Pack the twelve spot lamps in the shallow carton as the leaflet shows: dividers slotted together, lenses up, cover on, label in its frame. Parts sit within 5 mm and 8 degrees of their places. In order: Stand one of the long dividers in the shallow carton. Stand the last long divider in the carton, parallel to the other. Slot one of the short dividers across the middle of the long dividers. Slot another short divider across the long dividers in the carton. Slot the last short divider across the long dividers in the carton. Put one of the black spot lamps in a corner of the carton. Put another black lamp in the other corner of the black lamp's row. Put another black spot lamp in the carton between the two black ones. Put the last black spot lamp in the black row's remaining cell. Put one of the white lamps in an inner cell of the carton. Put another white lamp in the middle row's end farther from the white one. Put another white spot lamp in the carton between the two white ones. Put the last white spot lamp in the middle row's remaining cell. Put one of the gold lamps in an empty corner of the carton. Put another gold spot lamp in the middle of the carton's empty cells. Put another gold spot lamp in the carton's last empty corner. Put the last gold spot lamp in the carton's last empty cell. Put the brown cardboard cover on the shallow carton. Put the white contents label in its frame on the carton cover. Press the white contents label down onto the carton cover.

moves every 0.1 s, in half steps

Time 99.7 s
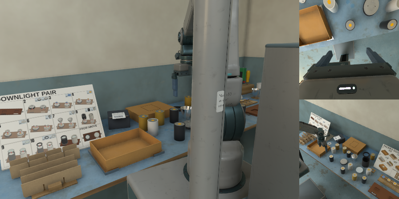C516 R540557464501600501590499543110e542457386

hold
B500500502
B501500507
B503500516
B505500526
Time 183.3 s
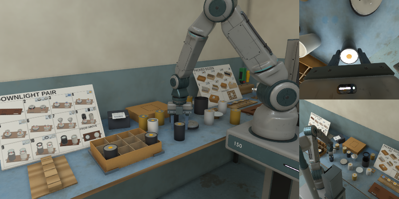C516 R533605484500600500599500485054e562474443

R500454500500500500490
R494422496
R486404488
R469402476500502500500
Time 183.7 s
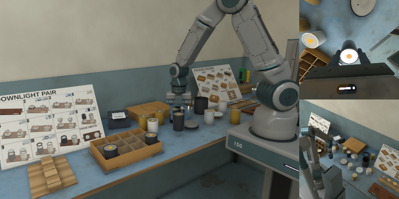C516 R531589482500600500599500485054e571468438

R452412463500506500500
R435434450500508500500
R423460439500508500500
R415482433500510500500
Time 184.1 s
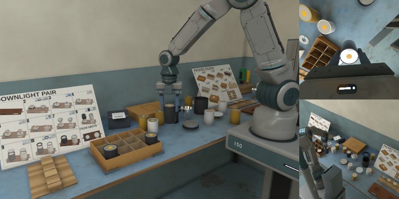C516 R518578472500600501598500480054e576465432

R412496430500510500500
R412502430500510500500
R412506430500510500500
R412506430500510500500
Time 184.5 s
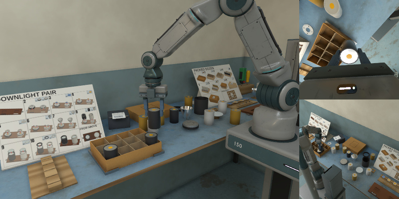C516 R500578458501600501596499472054e567471424

R414504431501508502500
R423504439499508503500
R440502450498506501500
R460502469500504500500
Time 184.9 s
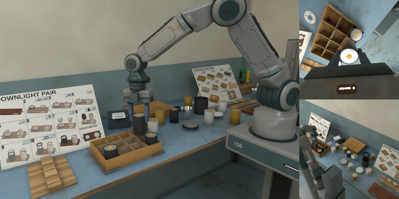C516 R486579447501600500595499468054e559478418

R482500485
hold
R501498502
hold
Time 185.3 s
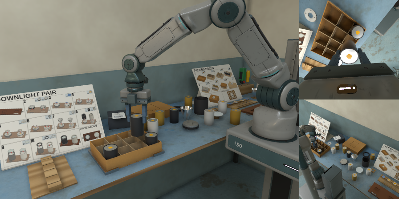C516 R485579446500600501595500467054e557480417

hold
hold
hold
R501500502
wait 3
R502526499498502501500
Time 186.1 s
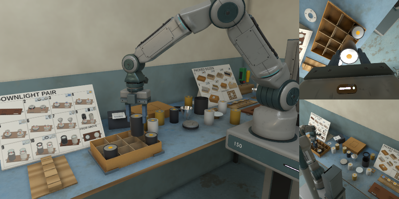C516 R485579446500600501595500467054e557480417

R504554499
R504564499
R501552497
R502542499
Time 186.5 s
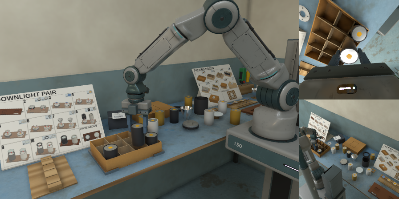C516 R485591445500600500594500467054e553483417

R502542499
R500548500
R500552500
R500544500
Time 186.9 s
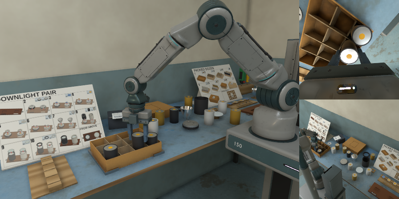C516 R485601445500600500594500467054e549487417

R502530499
R502512499
hold
hold
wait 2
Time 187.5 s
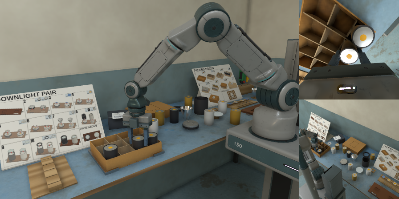C516 R485603445500600500594500467054e547489417

R500500500500500500524
hold
hold
hold
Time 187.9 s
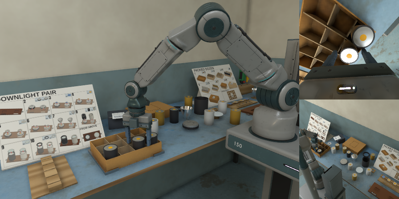C516 R485603445500600500594500467078e547489417

R500484500
R500454500
R502430508
R511424520
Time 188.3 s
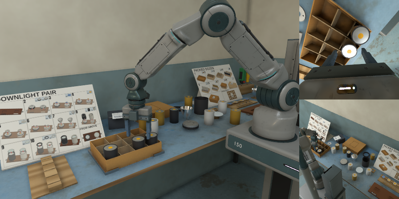C516 R486594446500600500594500467078e551486417

R523440543500502500500
R536468572500504500500
R545490593500506500500
R550498601499506498500
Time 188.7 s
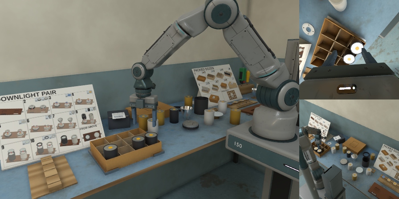C516 R493588461500600500593500464078e556480423

R551498599499506498500
R551498599500506500500
R552500601500506500500
R550500601500506500500
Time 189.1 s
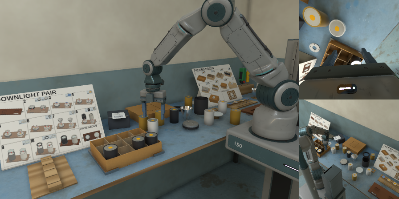C516 R504588481500600499592500460078e557478433

R550500601500506500500
R549498600500506500500
R551498599502506499500
R549500600502506499500
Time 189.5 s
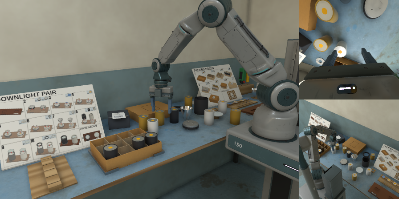C516 R514588501500600500590500457078e557477443

R549500600500506500500
R550500601500506500500
R552500601500506500500
R549500600500506500500
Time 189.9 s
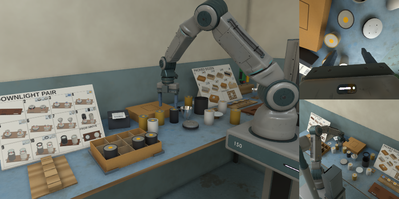C516 R524588521500600499588500453078e557479455

R549500598500506500500
R548502596
R540510577501504502500
R525526551
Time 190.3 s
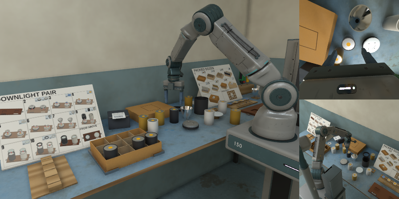C516 R533589538499600499587500450078e558483467

R512528523
R502518508502500499500
hold
hold
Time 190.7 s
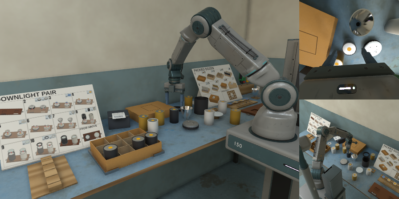C516 R534592540500600500587500450078e557486470

hold
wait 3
R499498498
hold
hold
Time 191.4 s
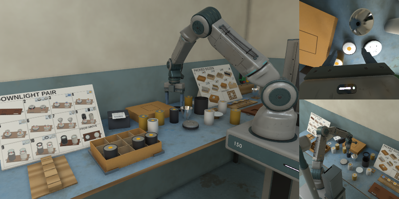C516 R534592540500600500587500450078e557485469

hold
R500520500
R500540500
R502554499499500498500
R500550500
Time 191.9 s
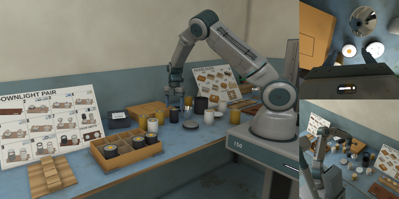C516 R534598540500600500587500450078e555488471

R502542499
R500530500
R502516499
R500506500
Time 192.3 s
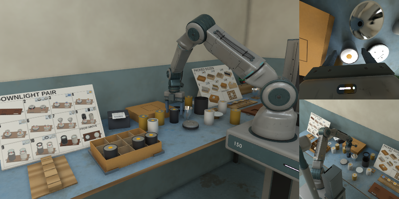C516 R534605540500600500587499450078e553492474

hold
hold
R499500498500500500460
R499500498500500500460
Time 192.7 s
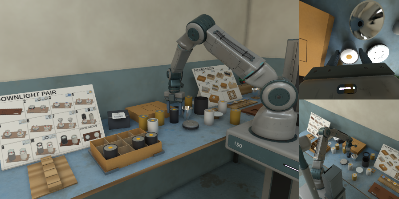C516 R534605540500600500587500450054e553492474

R500498500500500500460
R500500500500500500490
R500482500500500500490
R500452500500500500490
R496420495
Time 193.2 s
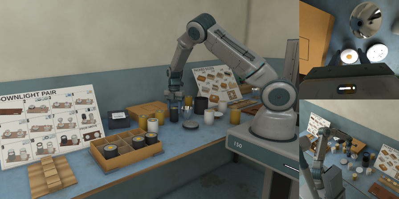C516 R534601540500600500587499450054e554490472

R491400484
R479398467
R468410447
R457434428500498500500
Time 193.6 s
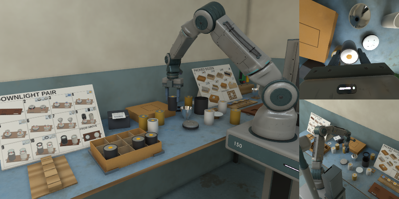C516 R530582534500600500586500450054e559481463

R449458414
R444480405
R442494401500498500500
R442500401
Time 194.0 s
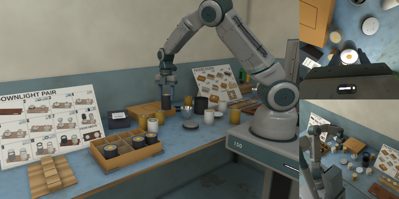C516 R519577516500600500587500451054e560476450

R444502400
R443502403
R443502403500498500500
R442502401
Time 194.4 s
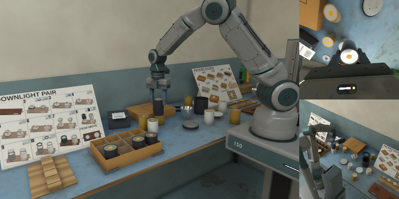C516 R508577496500600500587500452054e560475440

R442502401
R442502401498498501500
R443502403
R442502401500498500500
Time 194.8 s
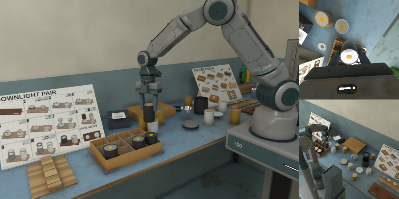C516 R496578476500600500588500453054e558477431

R442502401500498500500
R442502401
R441502404500498500500
R443500403500498500500
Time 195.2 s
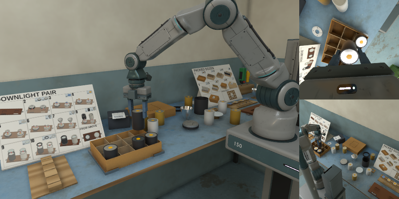C516 R484578457500600500589500454054e555481422

R443502403
R449502414498498501500
R459502431
R475500456
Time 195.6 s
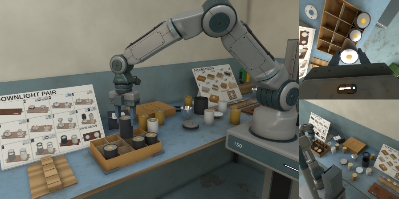C516 R474579440500600500589500455054e551486415

R489498478
hold
hold
hold
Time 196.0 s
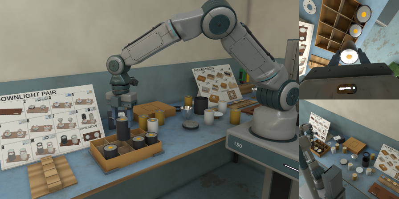C516 R472579437500600499589500455054e550487414

R501528502
R501556504
R503566503
R501552502
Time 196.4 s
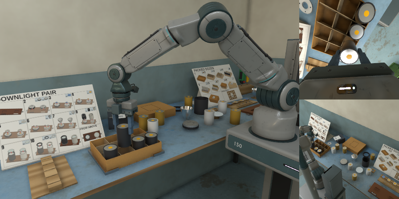C516 R472588437500600499589499455054e548490413

R502542499
R502544499
R500548500
R501552502
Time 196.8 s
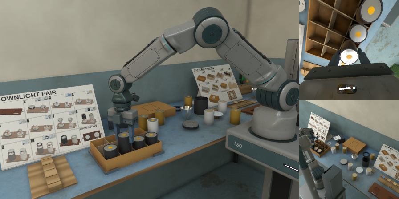C516 R472597437500600499589500455054e544494413

R501544502502500499500
R500530500
hold
R500502500
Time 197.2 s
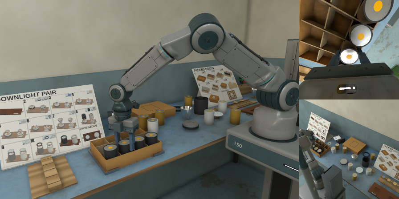C516 R472604437501600500589500455054e542497413

hold
hold
hold
R502500499500500500524
hold
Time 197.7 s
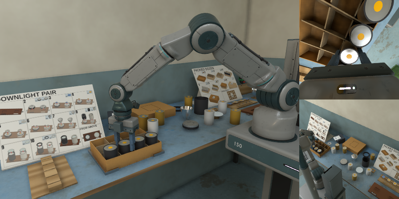C516 R472604437500600500589500455071e542497413

hold
hold
R500484500
R500454500
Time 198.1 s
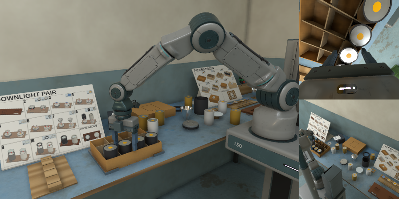C516 R473602437501600500589500455078e542497413

R506428506
R518422515e534458501
R538440534
R563468551
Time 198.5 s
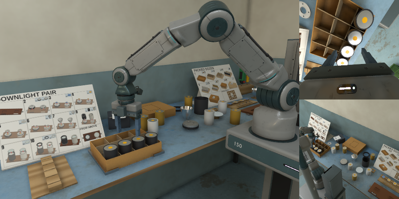C516 R478589441500600500589500455078e549489413

R581490568500498500500
R588498574
R588500574
R588500574
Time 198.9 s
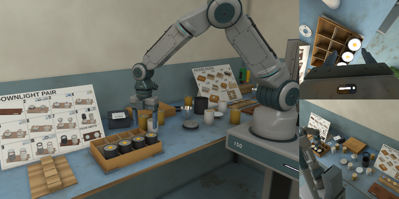C516 R495588456500600500590500456078e557480420

R589498574
R589498574
R587498573
R588500574
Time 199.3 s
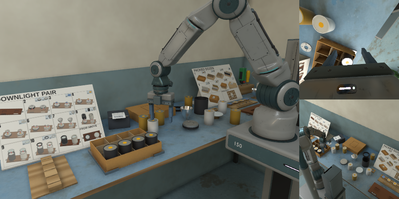C516 R513588471500600500590500456078e564473428

R588498574
R588498574
R587498573500498500500
R587500573
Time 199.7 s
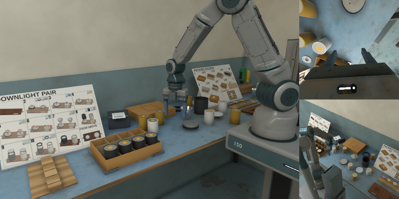C516 R530588485500600500590500457078e570468436

R587500573
R588500574
R588500574
R588498574
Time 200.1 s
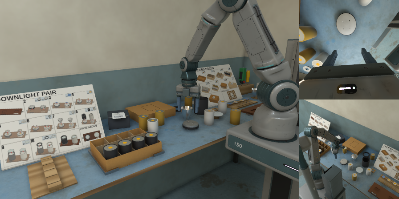C516 R548588500500600500590500457078e575466445

R587500573
R585498573
R587500573
R588500574502498499500
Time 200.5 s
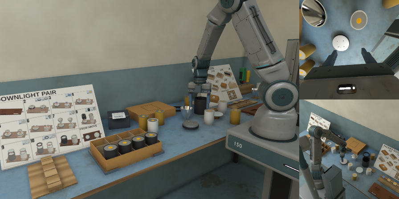C516 R566588514500600500590500457078e579466454

R585500573
R582500570
R567510556
R544526538
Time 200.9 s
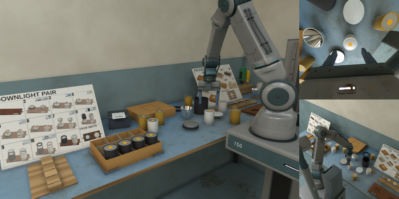C516 R581589527500600500591500458078e581468464

R521530518
R508518506
R502504499500500500500
hold
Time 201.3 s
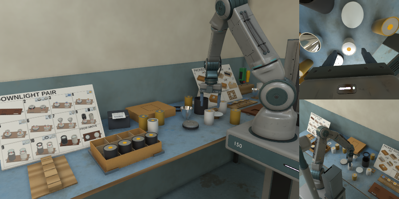C516 R582592529500600500591500458078e580470468

hold
R497530499
R497556499
R497566499
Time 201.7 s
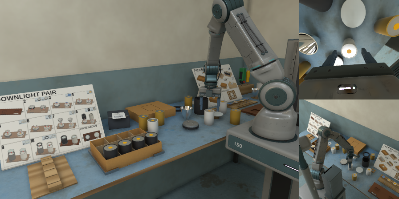C516 R582599529500600500591500458078e578472471

R500552500
R501528497
R500510500
R498500501500500500500
hold
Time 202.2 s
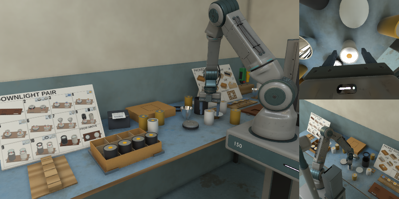C516 R582605528500600500591500458078e576475476

R500500500
R500500500500500500460
R500500500500500500460
R500500500500500500460
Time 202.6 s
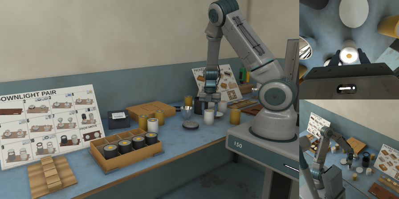C516 R582605528500600500591500458054e576475476

R500500500500500500490
R500482500500500500490
R500450500500500500490
R492416496
